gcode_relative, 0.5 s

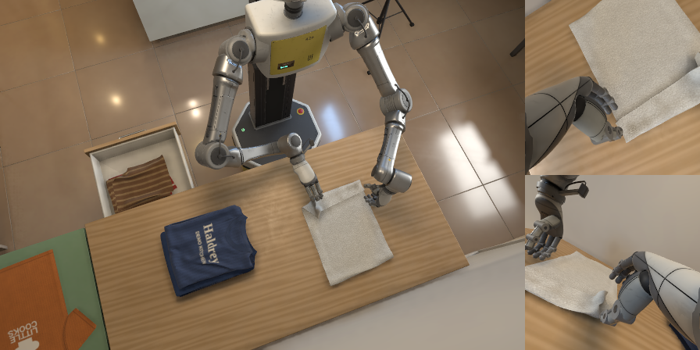R 595 -74 897, 48 14 -87, 87 0 48, 68, tips 12 9 134, 25 93 135, 7 93 135, -12 94 131. L 668 147 858, -63 -17 -76, -77 1 63, 36, tips 14 -25 134, 25 -77 135, 6 -77 136, -11 -78 132. Base. Camera 967 -447 2459, -31 11 -94, 34 94 0

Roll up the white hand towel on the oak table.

T1 G91 G1 X7.7 Y10.3 Z0.6 A-0.2 B4.7 C2.2 S76.9
T1 M100 (thumb) 0.0 -1.3 0.0
T1 M100 (index) 0.0 1.4 0.0
T1 M100 (middle) 0.0 1.4 0.0
T1 M100 (ring) 0.0 1.4 0.0
T2 G91 G1 X-8.1 Y-2.7 Z24.7 A-0.4 B-15.2 C-2.3 S59.4
T2 M100 (thumb) -1.5 8.2 0.0
T2 M100 (index) 0.0 -9.7 0.0
T2 M100 (middle) 0.0 -9.9 0.2
T2 M100 (ring) 0.0 -8.6 0.1
